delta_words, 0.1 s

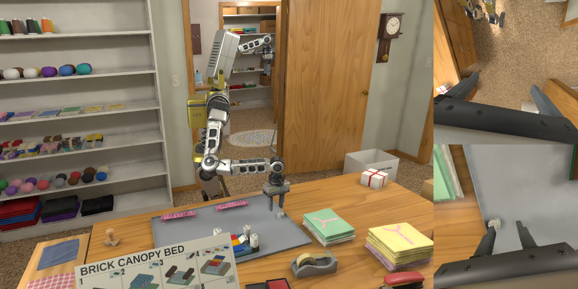R 235 723 1098, 0 100 0, -93 0 -38, 44. L 326 228 1939, 0 100 0, -1 0 100, 110. Base. Camera 795, -2 35 94, 100 4 0

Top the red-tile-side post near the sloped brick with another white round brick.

R right 25 down 13 away 16 tipaway 0 L right 0 B500500500
